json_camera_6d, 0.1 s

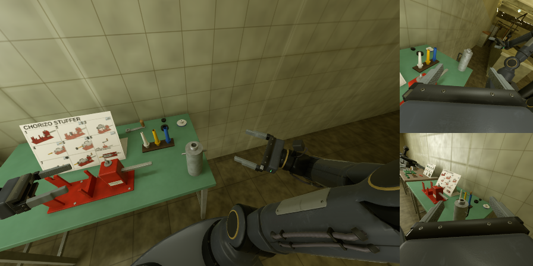R 160 44 507, -86 -30 40, 47 -78 42, 110. L -415 138 426, 81 -28 52, 59 35 -73, 110. Base. Head -25 45. Camera 733, 0 -70 -71
{"right": {"position": [0.160, 0.044, 0.507], "rotation": [-0.185, -0.550, -0.814, 0.467, -0.778, 0.420], "gripper": 0.110}, "left": {"position": [-0.415, 0.138, 0.426], "rotation": [-0.027, -0.894, -0.448, 0.590, 0.347, -0.729], "gripper": 0.110}, "base": [0.000, 0.000, 0.000], "head": [-0.433, 0.787]}

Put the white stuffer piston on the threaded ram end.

{"right": {"position": [0.159, 0.044, 0.507], "rotation": [-0.186, -0.549, -0.815, 0.467, -0.779, 0.418], "gripper": 0.110}, "left": {"position": [-0.415, 0.138, 0.426], "rotation": [-0.028, -0.893, -0.449, 0.590, 0.348, -0.729], "gripper": 0.110}, "base": [0.013, -0.042, 0.036], "head": [-0.433, 0.787]}
